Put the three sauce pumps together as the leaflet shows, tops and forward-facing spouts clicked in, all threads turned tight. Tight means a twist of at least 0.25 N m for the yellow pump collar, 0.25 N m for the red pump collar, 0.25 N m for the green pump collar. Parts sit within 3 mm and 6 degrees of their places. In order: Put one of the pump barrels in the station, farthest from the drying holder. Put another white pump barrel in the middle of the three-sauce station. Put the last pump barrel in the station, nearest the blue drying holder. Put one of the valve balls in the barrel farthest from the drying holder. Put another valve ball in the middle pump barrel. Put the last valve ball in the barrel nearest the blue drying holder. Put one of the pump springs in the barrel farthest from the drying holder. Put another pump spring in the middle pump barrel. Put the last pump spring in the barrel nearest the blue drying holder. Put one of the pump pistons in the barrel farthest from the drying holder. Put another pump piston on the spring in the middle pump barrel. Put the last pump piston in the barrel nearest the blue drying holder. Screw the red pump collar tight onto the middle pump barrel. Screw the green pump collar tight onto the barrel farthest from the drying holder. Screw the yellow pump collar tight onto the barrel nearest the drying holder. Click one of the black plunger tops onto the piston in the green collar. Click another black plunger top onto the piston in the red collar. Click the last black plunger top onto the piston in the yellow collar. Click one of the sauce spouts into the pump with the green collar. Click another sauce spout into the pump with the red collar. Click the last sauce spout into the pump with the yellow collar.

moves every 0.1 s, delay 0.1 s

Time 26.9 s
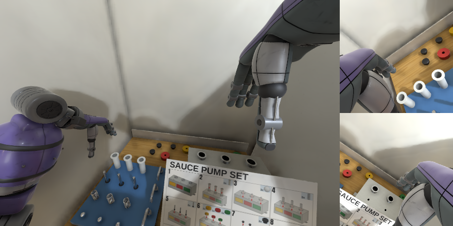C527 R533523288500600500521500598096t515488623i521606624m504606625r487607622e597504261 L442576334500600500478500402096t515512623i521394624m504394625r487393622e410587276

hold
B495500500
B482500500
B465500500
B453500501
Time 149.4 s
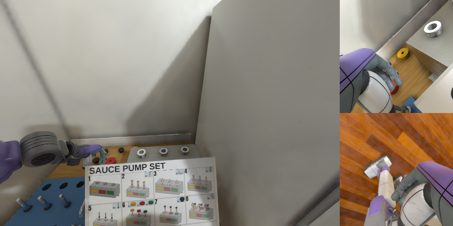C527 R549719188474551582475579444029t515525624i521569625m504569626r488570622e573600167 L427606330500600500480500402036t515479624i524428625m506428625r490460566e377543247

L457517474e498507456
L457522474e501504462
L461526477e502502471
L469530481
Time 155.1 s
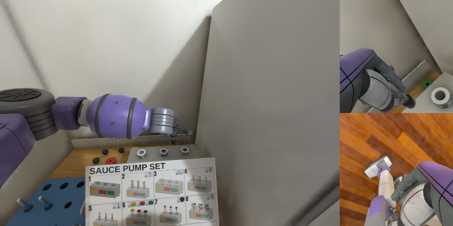C527 R549719188474551582475579444029t515525624i521569625m504569626r488570622e573601168 L512586354505597523481524405002t515460624i524443626m506443624r490457556e428531305

L532517504
L518519503502500499500
L508517502
L503512501
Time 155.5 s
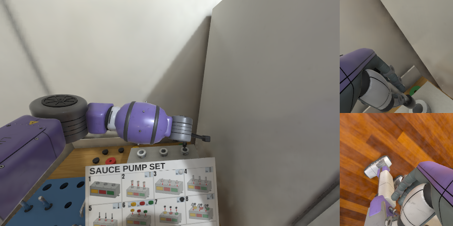C527 R549719188474551582475579444029t515525624i521569625m504569626r488570622e573601168 L524593356505597525481526405002t515460624i524443626m506443624r490457556e442536309

L500506500
Le500496500
Lt501491497i498508497
hold
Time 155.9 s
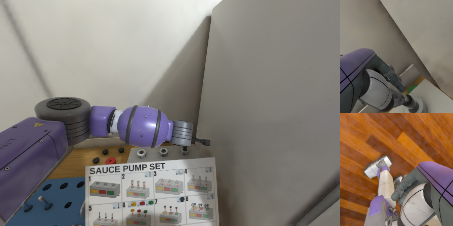C527 R549719188474551582475579444029t515525624i521569625m504569626r488570622e573601168 L524595356505597526481526405002t515460624i524443626m506443624r490457556e443537309

hold
L500501500
L500503500
L500504500
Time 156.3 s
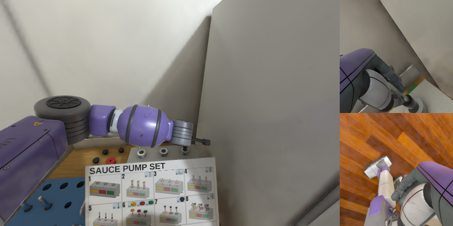C527 R549719188474551582475579444029t515525624i521569625m504569626r488570622e573601168 L524595356505597526481526405002t514460624i524443625m506443624r490457556e443537309

L500504499
L500503498
L500502496
L499502495
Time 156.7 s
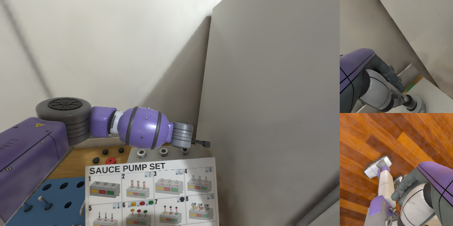C527 R549719188474551582475579444029t515525624i521569625m504569626r488570622e573601168 L524597355505597525481526405002t514460624i524443625m506443624r490457556e443538309

L499502496499500501500
L499502500496500501500
L501501503493500501500
L501501506491500502500
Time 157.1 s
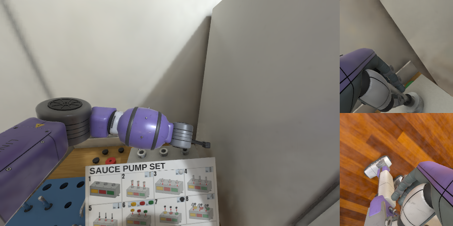C527 R549719188474551582475579444029t515525624i521569625m504569626r488570622e573601168 L524598354504597522481522404002t514460624i524443625m506443624r490457556e443538309

L502500507489500502500
L502500507489500502500
L501501507490500502500
L501502506492500501500
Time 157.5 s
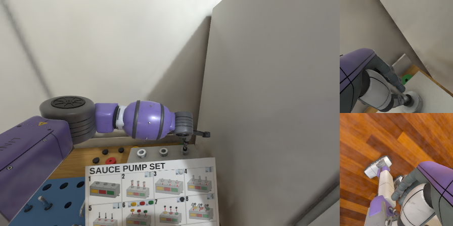C527 R549719188474551582475579444029t515525624i521569625m504569626r488570622e573601168 L524598356501600507480507402002t514460624i524443625m506443624r490457556e446537310

L501504505495500501500
L500505504
L500505503499500500500
L500505502
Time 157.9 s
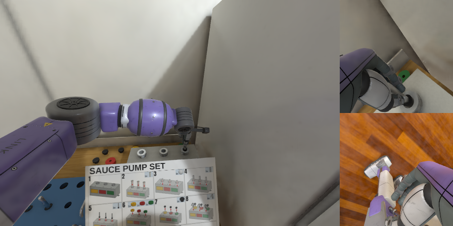C527 R549719188474551582475579444029t515525624i521569625m504569626r488570622e573601168 L524600358500600501480501402002t514460624i524443625m506443624r490457556e448537310

L500506500
L500506500
L500506500
L500506500
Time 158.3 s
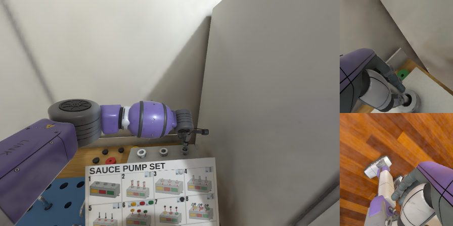C527 R549719188474551582475579444029t515525624i521569625m504569626r488570622e573601168 L524602358500600500480500402002t514460624i524443625m506443624r490457556e449539310

L500506500
L500506500t503491497e501498500
L500506500e501498500
L500504500e501501500
